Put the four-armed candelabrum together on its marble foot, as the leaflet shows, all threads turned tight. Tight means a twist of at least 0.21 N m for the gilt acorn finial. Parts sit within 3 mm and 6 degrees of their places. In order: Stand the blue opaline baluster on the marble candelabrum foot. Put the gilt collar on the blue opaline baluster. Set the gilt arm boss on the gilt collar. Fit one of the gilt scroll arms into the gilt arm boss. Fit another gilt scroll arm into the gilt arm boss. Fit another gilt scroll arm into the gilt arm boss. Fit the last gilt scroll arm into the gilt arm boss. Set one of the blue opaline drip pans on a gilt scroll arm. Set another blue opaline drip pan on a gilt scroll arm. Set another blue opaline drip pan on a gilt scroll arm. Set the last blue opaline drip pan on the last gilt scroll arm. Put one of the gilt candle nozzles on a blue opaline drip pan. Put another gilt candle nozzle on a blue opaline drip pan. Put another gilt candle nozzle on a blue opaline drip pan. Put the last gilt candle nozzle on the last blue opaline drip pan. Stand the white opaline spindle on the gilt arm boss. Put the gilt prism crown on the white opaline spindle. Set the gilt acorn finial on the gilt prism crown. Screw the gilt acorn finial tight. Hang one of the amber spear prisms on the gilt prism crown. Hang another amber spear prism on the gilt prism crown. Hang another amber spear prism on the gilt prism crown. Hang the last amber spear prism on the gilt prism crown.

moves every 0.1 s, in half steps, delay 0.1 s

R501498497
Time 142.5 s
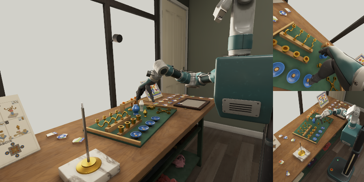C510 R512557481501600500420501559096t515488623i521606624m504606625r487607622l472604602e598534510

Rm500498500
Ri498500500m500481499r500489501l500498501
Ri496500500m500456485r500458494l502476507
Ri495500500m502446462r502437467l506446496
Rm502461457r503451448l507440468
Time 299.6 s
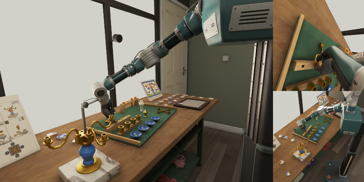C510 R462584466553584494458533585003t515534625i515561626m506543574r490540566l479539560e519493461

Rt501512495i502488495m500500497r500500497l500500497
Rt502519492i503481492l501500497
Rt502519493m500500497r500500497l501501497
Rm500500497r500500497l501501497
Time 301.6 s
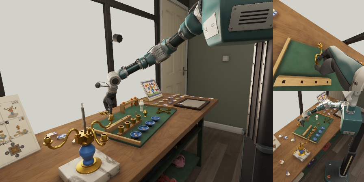C510 R455575485510596476436525572001t515536624i516559625m507545563r490543556l478542551e543486487

R524498542480494531500
R532498535478492532500
R542500528478492532500
R546500519477494530500
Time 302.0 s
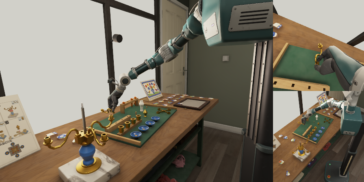C510 R459575494490591461427520565001t515536624i516559625m507545563r490543556l478542551e557485493

R546502510478494527500
R541500505480494526500
R543502500480494526500
R546504498478494527500
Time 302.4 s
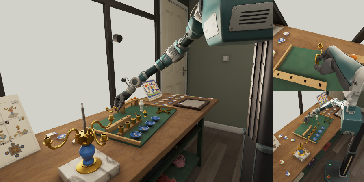C510 R468576496475581446420515559001t515536624i516559625m507545563r490543556l478542551e570490494

R549504495475492526500
R549506495474492527500
R548508493479494525500
R547512491484496517500
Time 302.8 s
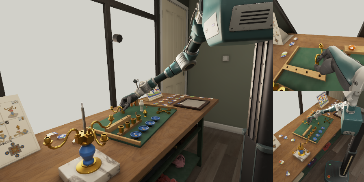C510 R478577494464564432415509552001t516536624i516559625m507545563r490543556l478542551e581504485

R532508492491498509500
R514504493
hold
R501498497
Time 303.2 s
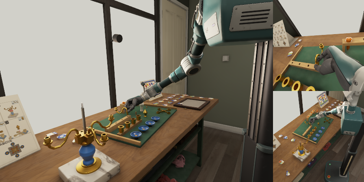C510 R483578493461558428414506551001t516536624i516559625m507545563r490543556l478542551e583506483

hold
R503500496505500504500
R504504495511500512500e508526476
R505506493513500516500
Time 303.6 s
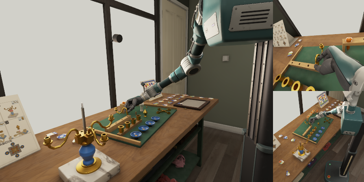C510 R483579493460559429414503551001t516536624i516559625m507545563r490543556l478542551e584508481

R506506495512502514500
R503502496508502511500
R503500496
hold
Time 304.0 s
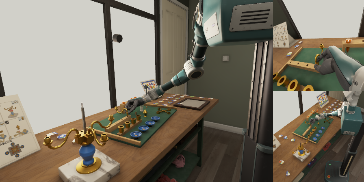C510 R483580493454559434415492551001t516536624i516559625m507545563r490543556l478542551e586512477

hold
hold
R504496498503500501500
hold
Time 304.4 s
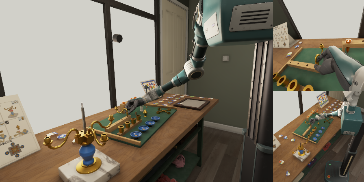C510 R483580493454560434415491551001t516536624i516559625m507545563r490543556l478542551e586512477

hold
hold
R501500497
R501504497
R501506497500502500500
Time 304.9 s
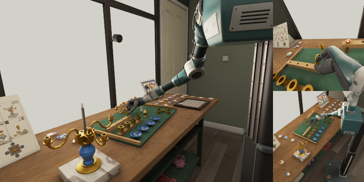C510 R484580493454560435415491551001t516536624i516559625m507545563r490543556l478542551e586513477

R501506497
hold
hold
hold
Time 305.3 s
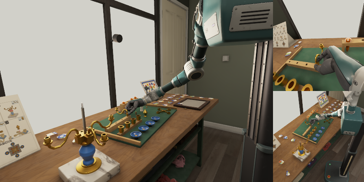C510 R483581493454560435415491552001t516536624i516559625m507545563r490543556l478542551e585513476

R502504499498500501500
R502508499
hold
R503500496
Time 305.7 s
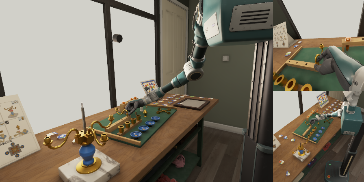C510 R483583493453559434415491552001t516536624i516559625m507545563r490543556l478542551e584514475

hold
hold
R501502497501498502500
R503508496504498503500
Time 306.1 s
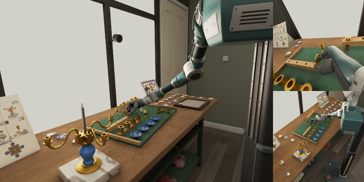C510 R484583493453559434415491552001t516536624i516559625m507545563r490543556l478542551e584514475

hold
hold
hold
hold
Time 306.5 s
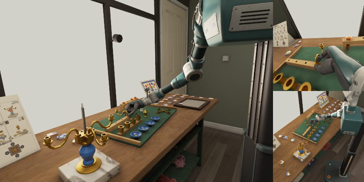C510 R484584493453560435415490551001t516536624i516559625m507545563r490543556l478542551e583515474

Rt500513496i503485495
Rt500505499i501495499
Rt500499500i500501500
Rt500499500
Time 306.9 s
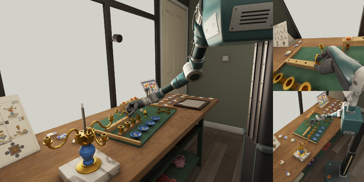C510 R484584493453560435415490551002t516536624i516561626m507545563r490543556l478542551e583515474

Rt500498500i500501499
Rt500497500i500501499
Rt500493500i500504500m500500502r500499501l500499501
Rt499493500i499506500r500499502l500500503
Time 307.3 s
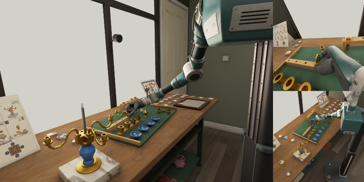C510 R484584493453560435415490551006t516533624i516564625m507545563r490543556l478542551e583515474

Ri499504500m500499507r500498506l500499504
Ri500501500m500500506r500499504l501497504
Ri500499500m500500503r500499507l501498505
Rt500499500m500500502
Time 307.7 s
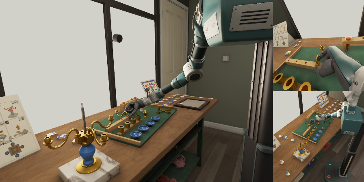C510 R484584493453560435415490551014t515527624i515568625m507544569r490541561l478539556e583515474

R501498497m500500502r500499503
Rr500500502l500500501
Rm500500502r500500501
Rm499500502
Rm499500502l501500501e493510488
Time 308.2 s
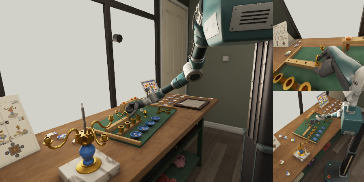C510 R484584493453560435415490551014t515526624i515568625m507544572r490540566l478539559e583515474

Rm500500502e491518475
Re490522472
Rm500500501e490522472
Re487522471
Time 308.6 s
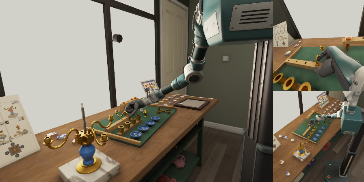C510 R483584493453560435415490551014t515526624i515568625m506543574r490540566l479539560e582519468

Re484520470
Re484518474
R503500496
hold
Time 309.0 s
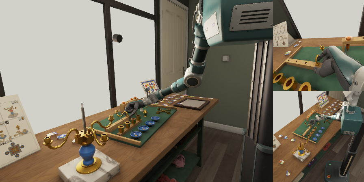C510 R483584493453560435415489551014t515526624i515568625m506543574r490540566l479539560e580523463

hold
R514480513
R520464526
R517464525505500497500
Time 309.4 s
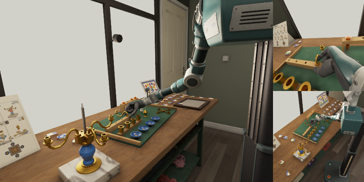C510 R485582495453560435415490551014t515526624i515568625m506543574r490540566l479539560e583522465

R512476514508500494500
R505486504
R502494499504500498500
hold
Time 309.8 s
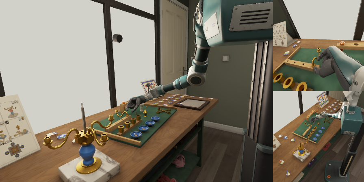C510 R487578498455564437415490551014t515526624i515568625m506543574r490540566l479539560e586520467

hold
hold
Rt500493502i500510501m500501505r500500501
Rt499473501i500525499m499512524r499502515l500499505
Rt499455493i502546490m497546539r497524541l499506528
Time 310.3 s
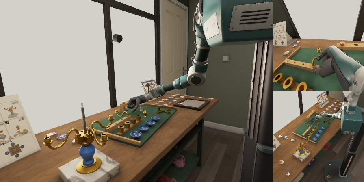C510 R487578498455564438414490551022t515522625i515574626m506544578r490540567l479539560e586520467

Rt500449482i502549482m498577528r497566544l494539544
Rt500464482i503533484m499572506r498579522l491580521
Ri504516490r501559498l492574496
Rt500493493r501529489l497540482
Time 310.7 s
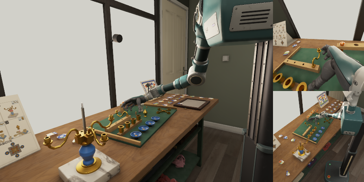C510 R487578498455564437414490551096t515467611i518627609m504623612r487611614l472599603e586520467

Ri502502499r500513493l500511490
R501496497t501504503i501497503m500498503r500499502l501498502
R498486496508500494500t500510508i501491507m500492507r500490509l501492508
R494476497518500486500t500512509i500487510m500488509r500488510l501492508
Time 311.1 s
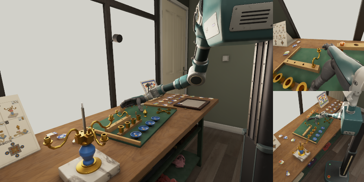C510 R487578498456565438414490551096t515466608i521628609m504629610r488627608l471619590e588519468

R488472495525500483500t500511507i500488509m500488509r500488508l501496503
R483474493530502480500t500507504i500490507m500490507r500493504l500495503
R478478493532502479500t500504503m500495504r500496502
R474480493531500477500t500503502m500497502e490464541
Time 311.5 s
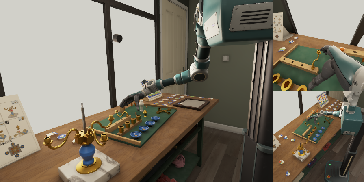C510 R484573498466581452413493550096t515479617i521613620m504614621r488613618l472609599e592512476

R471484493531500477500t500503502i500497501e477478525
R471486493532500479500t500510503i500491503m500494502
R472488494532502479500t500497499i500501500m500499500
R472490494531502477500t500498500i500503499l500502498
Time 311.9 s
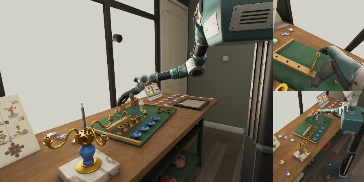C510 R478571498481594472412496548096t515486621i521606623m504610623r488613618l472606601e586509480

R472496494531502477500t500497499
R472502494532500479500m500501500
R479508495525500483500
R486512496519500488500l499502498
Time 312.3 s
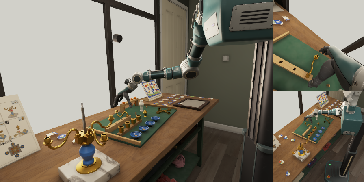C510 R473571498497600494413500549096t515483620i521611621m504612622r488613618l473606601e576512477

R494510497511500494500
R499504498504500498500
hold
hold
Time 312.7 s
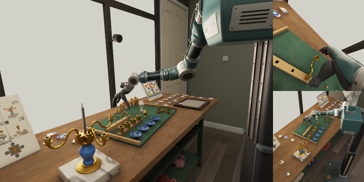C510 R471573498501600500413501549096t515483620i521611621m504612622r488613618l473605602e574513476

R503516496
R503536496
R503544496
R501536497
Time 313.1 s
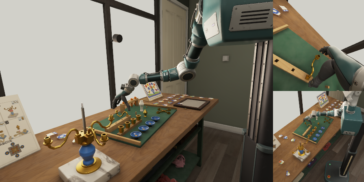C510 R472578498501600500413501549096t515483620i521611621m504612622r488613618l473605602e573515474

R501520497
hold
hold
hold
